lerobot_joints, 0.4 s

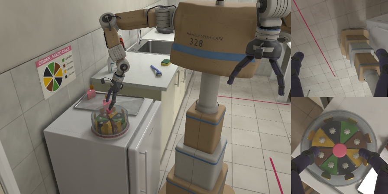R joints 81 68 -119 118 -56 -43 -93, 311 -460 168, 28 -26 -92, -66 -75 1, 71, tips 0 -45 147, 0 43 147. L joints 134 19 -123 79 -84 43 -130, 429 251 502, 0 0 -100, 0 -100 0, 126, tips 0 75 146, 0 -74 147. Torso joints 736. Base. Camera 1168 307 824, -75 -46 -48, -52 85 -1
{"right_j1.pos": 80.7, "right_j2.pos": 67.7, "right_j3.pos": -119.5, "right_j4.pos": 118.4, "right_j5.pos": -56.2, "right_j6.pos": -43.0, "right_j7.pos": -93.4, "right_grip.pos": 56, "right_thumb_x.pos": 0.0, "right_thumb_y.pos": -44.7, "right_thumb_z.pos": 146.5, "right_index_x.pos": 0.0, "right_index_y.pos": 43.1, "right_index_z.pos": 147.1, "left_j1.pos": 134.0, "left_j2.pos": 18.9, "left_j3.pos": -122.7, "left_j4.pos": 79.2, "left_j5.pos": -84.2, "left_j6.pos": 43.0, "left_j7.pos": -129.7, "left_grip.pos": 100, "left_thumb_x.pos": 0.0, "left_thumb_y.pos": 74.6, "left_thumb_z.pos": 146.0, "left_index_x.pos": 0.0, "left_index_y.pos": -74.1, "left_index_z.pos": 146.5, "t1.pos": 736.4, "forward.pos": 0.0, "left.pos": 0.0, "turn_left.pos": 0.0}

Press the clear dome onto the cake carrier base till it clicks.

{"right_j1.pos": 88.5, "right_j2.pos": 70.3, "right_j3.pos": -115.9, "right_j4.pos": 125.3, "right_j5.pos": -70.2, "right_j6.pos": -38.4, "right_j7.pos": -85.3, "right_grip.pos": 73, "right_thumb_x.pos": 0.0, "right_thumb_y.pos": -54.9, "right_thumb_z.pos": 145.6, "right_index_x.pos": 0.0, "right_index_y.pos": 54.6, "right_index_z.pos": 146.6, "left_j1.pos": 134.0, "left_j2.pos": 18.8, "left_j3.pos": -122.8, "left_j4.pos": 79.1, "left_j5.pos": -84.1, "left_j6.pos": 43.1, "left_j7.pos": -129.7, "left_grip.pos": 100, "left_thumb_x.pos": 0.0, "left_thumb_y.pos": 74.6, "left_thumb_z.pos": 146.0, "left_index_x.pos": 0.0, "left_index_y.pos": -74.1, "left_index_z.pos": 146.5, "t1.pos": 736.3, "forward.pos": 0.0, "left.pos": 0.0, "turn_left.pos": 0.0}
